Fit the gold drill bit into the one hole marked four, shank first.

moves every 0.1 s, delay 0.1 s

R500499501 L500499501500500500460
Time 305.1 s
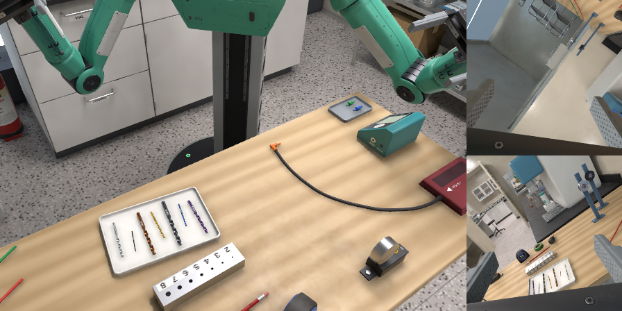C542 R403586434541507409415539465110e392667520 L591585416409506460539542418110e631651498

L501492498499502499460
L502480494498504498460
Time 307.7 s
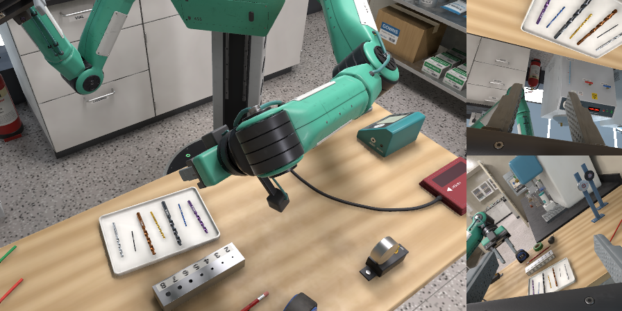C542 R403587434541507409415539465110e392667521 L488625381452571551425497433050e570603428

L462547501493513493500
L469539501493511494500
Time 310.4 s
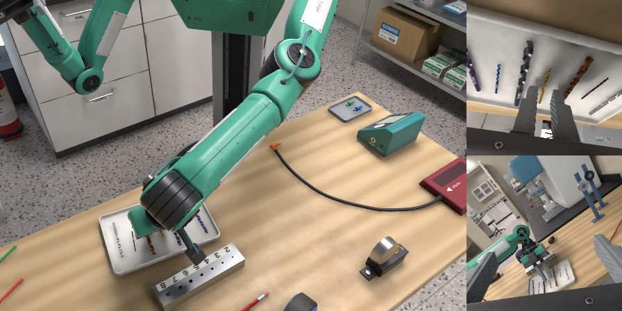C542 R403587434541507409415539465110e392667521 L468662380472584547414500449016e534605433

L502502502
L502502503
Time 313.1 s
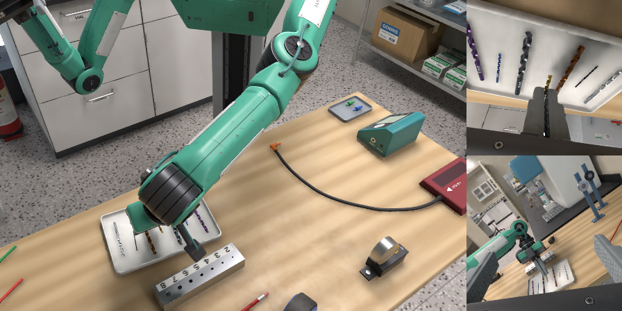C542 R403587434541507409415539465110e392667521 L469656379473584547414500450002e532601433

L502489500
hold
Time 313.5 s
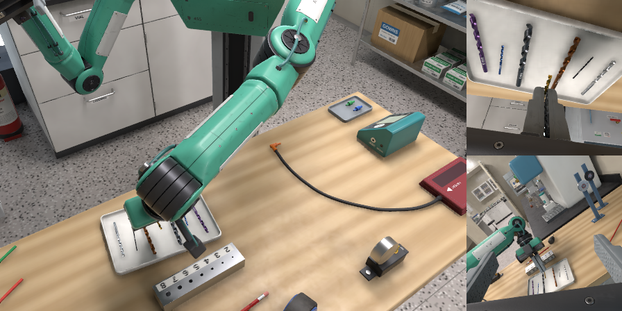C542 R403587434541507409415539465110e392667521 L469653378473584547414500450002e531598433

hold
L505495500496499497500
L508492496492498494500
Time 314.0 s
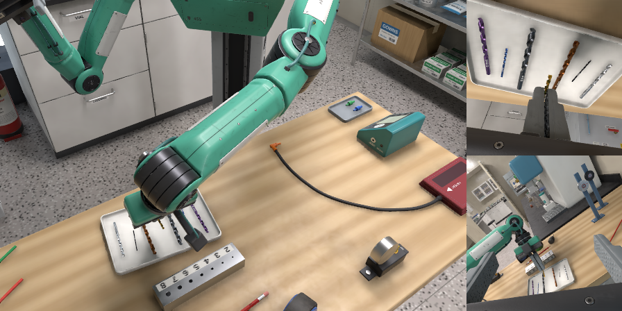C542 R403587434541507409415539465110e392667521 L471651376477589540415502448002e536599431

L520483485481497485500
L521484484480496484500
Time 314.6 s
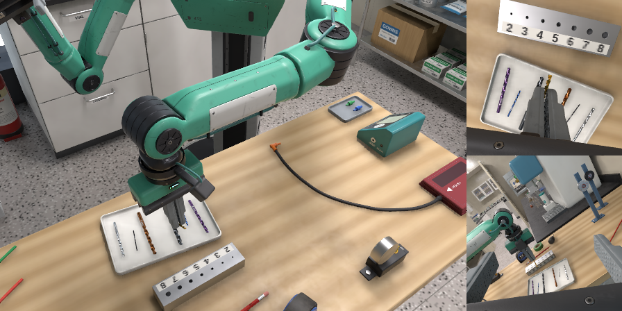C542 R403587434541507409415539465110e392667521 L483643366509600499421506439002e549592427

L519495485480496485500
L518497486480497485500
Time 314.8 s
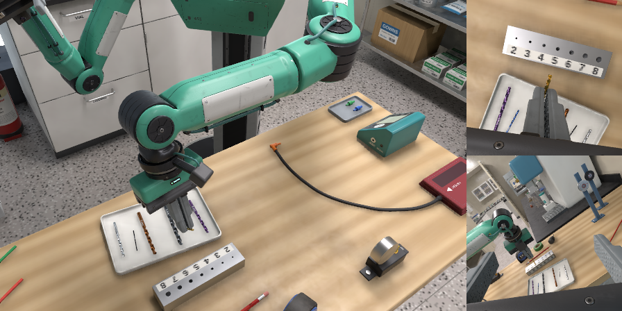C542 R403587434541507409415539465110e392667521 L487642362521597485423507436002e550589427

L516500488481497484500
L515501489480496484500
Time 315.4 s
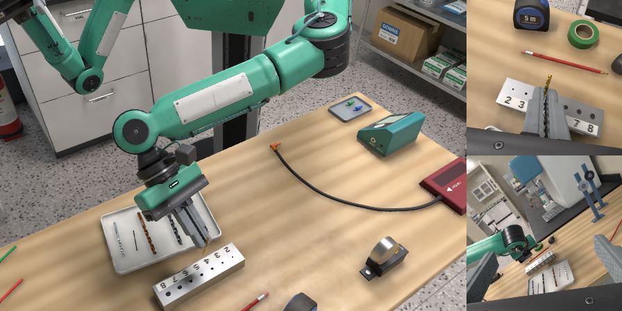C542 R403587434541507409415539465110e392667521 L495645355553570452431503428003e546588428

L504506498488498491500
L502503499492499494500
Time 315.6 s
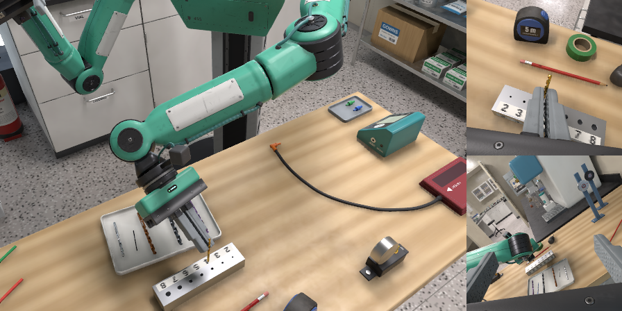C542 R403587434541507409415539465110e392667521 L496646354560559446432501426003e543589428

L502501501496499497500
hold
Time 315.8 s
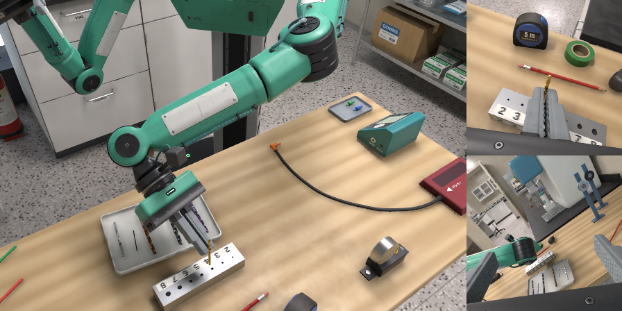C542 R403587434541507409415539465110e392667521 L496647354562554444433500426003e541591429

hold
hold
hold
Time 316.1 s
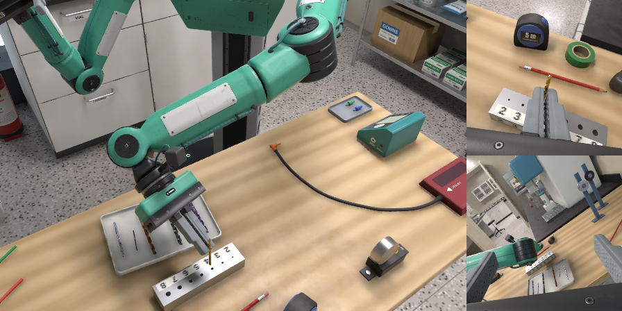C542 R403587434541507409415539465110e392667521 L496647354563554444433500425003e541591429

hold
L502499502
hold
L502499501
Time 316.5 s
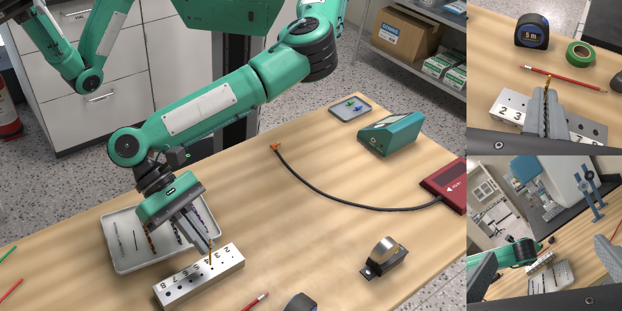C542 R403587434541507409415539465110e392667521 L497647354563554444433500425003e541591429

hold
hold
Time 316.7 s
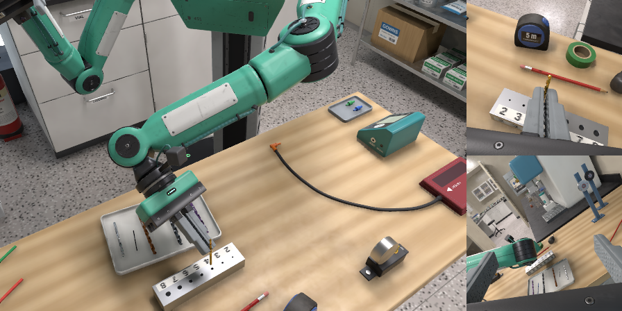C542 R403587434541507409415539465110e392667521 L497647354563554444433500425003e541591429

L502502502
L502504503
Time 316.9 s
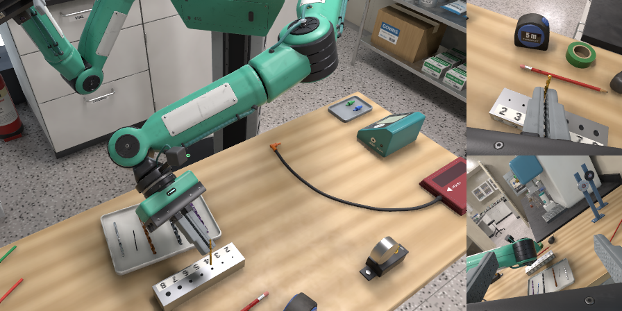C542 R403587434541507409415539465110e392667521 L497647354563554444433500425003e541591429

L502505502
L502503501
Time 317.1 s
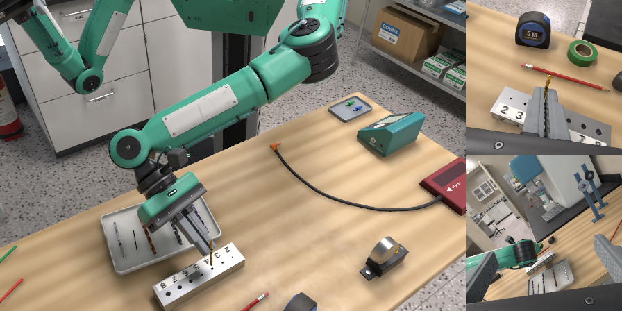C542 R403587434541507409415539465110e392667521 L497649355563554444433500426003e541592429

hold
hold
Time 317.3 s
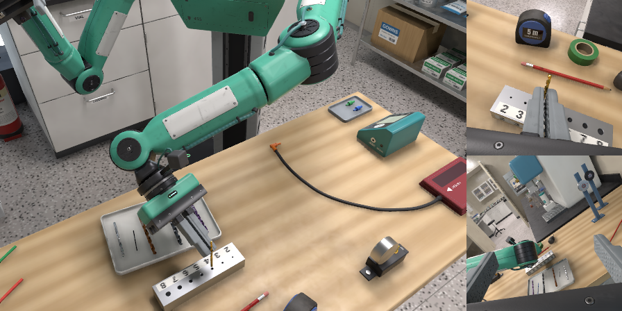C542 R403587434541507409415539465110e392667521 L497650355563554444433500425003e541592429

L501499501
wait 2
L501500501
L501500500
L502501500
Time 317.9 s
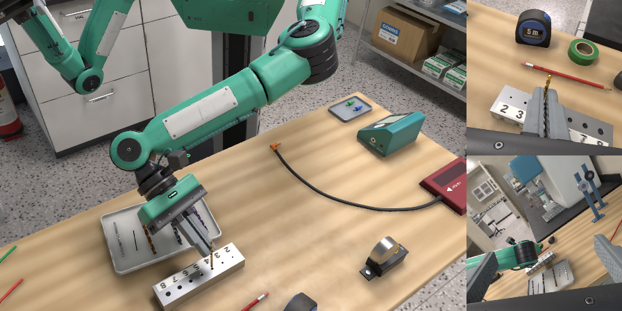C542 R403587434541507409415539465110e392667521 L497650355563554444433500425003e541592429

L502501500
hold
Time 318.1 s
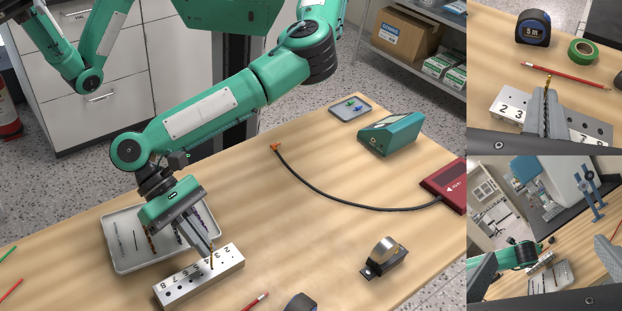C542 R403587434541507409415539465110e392667521 L497650354563554444433500425003e541592429

L501500501
L501501501
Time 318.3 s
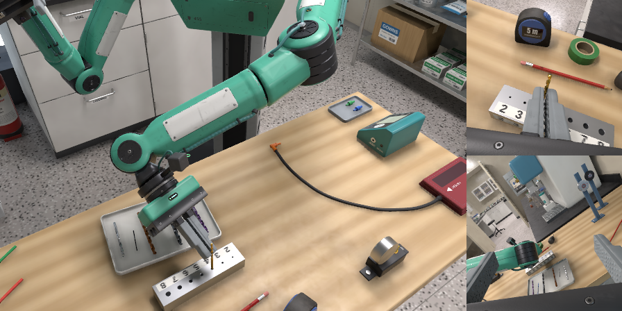C542 R403587434541507409415539465110e392667521 L497651354563554444433500425003e541593429

L501501501
L501501501
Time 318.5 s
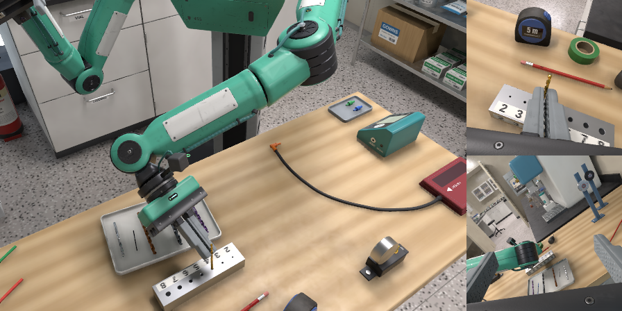C542 R403587434541507409415539465110e392667521 L497651354563554444433500425003e541593429

L501501501
L501503501
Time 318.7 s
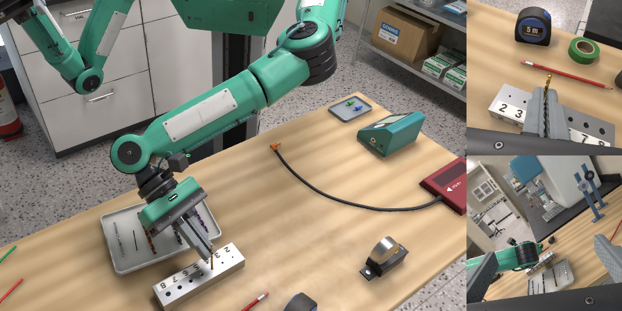C542 R403587434541507409415539465110e392667521 L497651354563554444433500425003e541593429

L501504501
L501504501
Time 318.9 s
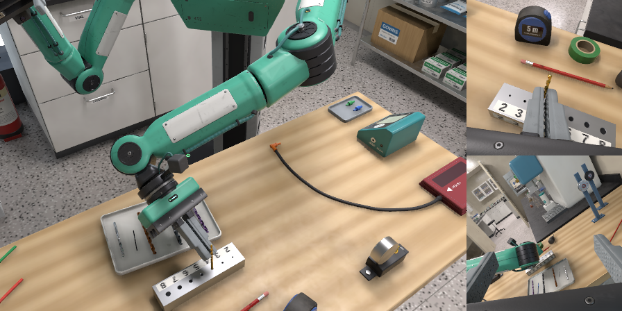C542 R403587434541507409415539465110e392667521 L497652354563554444433500425003e541593429

L501504501
L501504501
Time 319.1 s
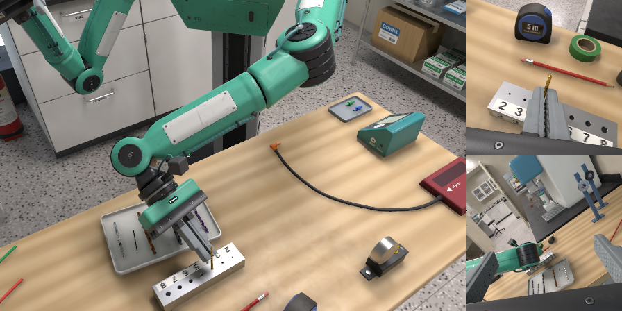C542 R403587434541507409415539465110e392667521 L497653354563554444433500425003e540594429

L501504501
L501503501
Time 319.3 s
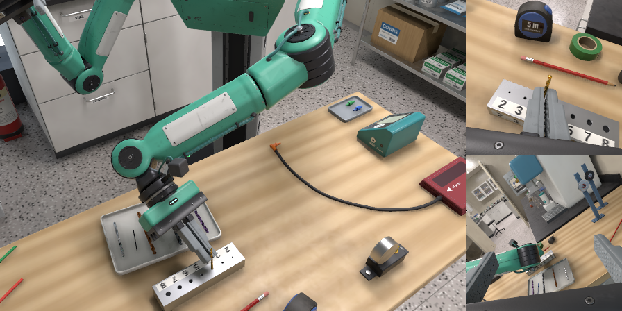C542 R403587434541507409415539465110e392667521 L497654354563554444433500425003e540595429

L501502501
L501502501
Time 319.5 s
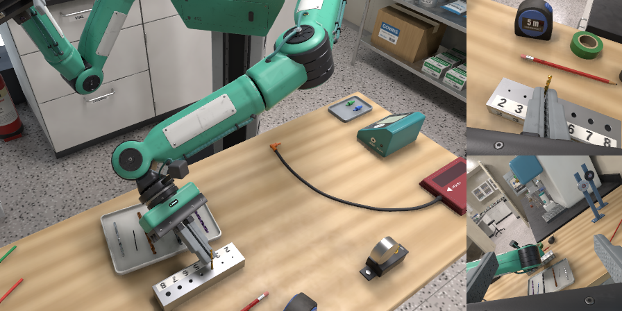C542 R403587434541507409415539465110e392667521 L497655354563554444433500425002e540595430

L501502501
L501502501
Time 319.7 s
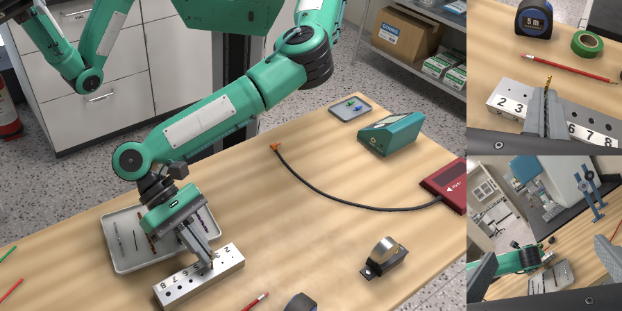C542 R403587434541507409415539465110e392667521 L497656354563554444433500425002e540596430

L501501501
L501502501
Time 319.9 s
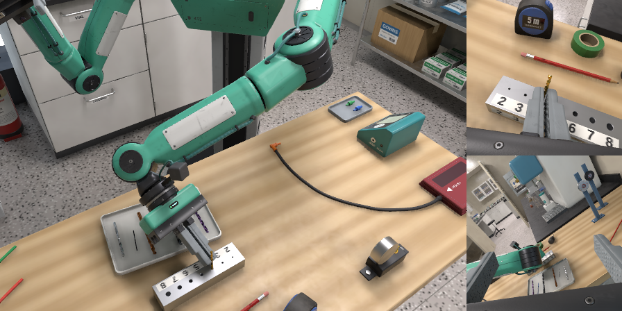C542 R403586434541507409415539465110e392667521 L497656354563554444433500425003e540596430

L501503501
hold
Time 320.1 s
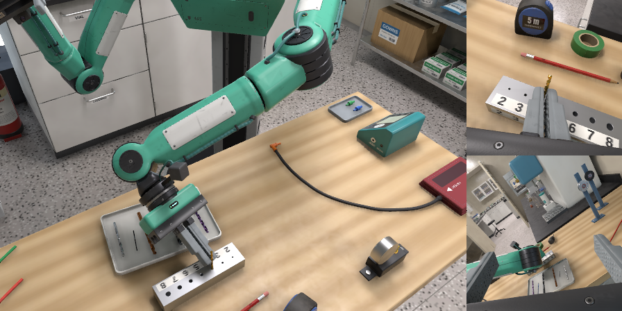C542 R403586434541507409415539465110e392667521 L497656354563554444434500425003e539596430

hold
L501499500500500500500
hold
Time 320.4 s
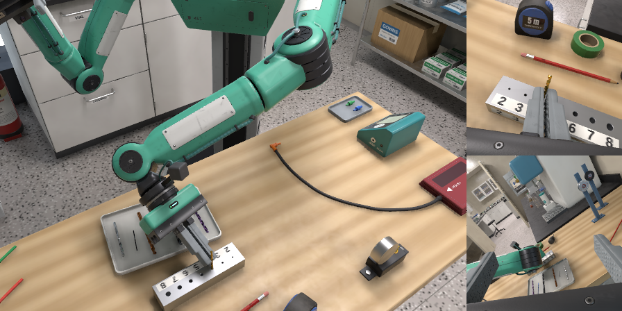C542 R403586434541507409415539465110e392667521 L497656354563554444434500425003e539596430

hold
hold
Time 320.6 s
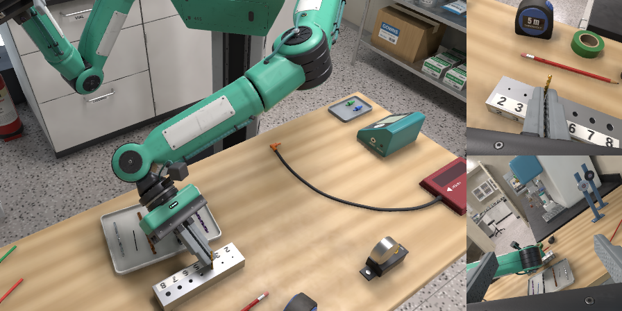C542 R403587434541507409415539465110e392667521 L497656354563554444434500425003e539596430

L501499501
hold
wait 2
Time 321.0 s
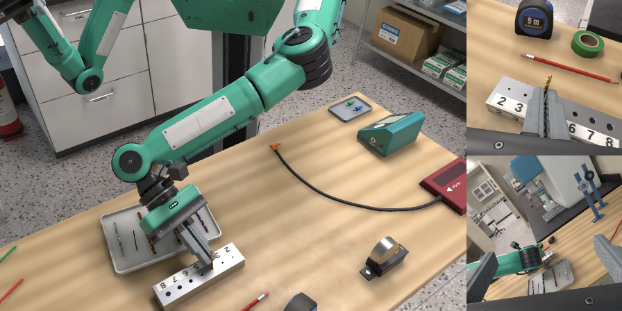C542 R403587434541507409415539465110e392667521 L497656354563554444434500425003e539596430

L501499501500500500513
hold
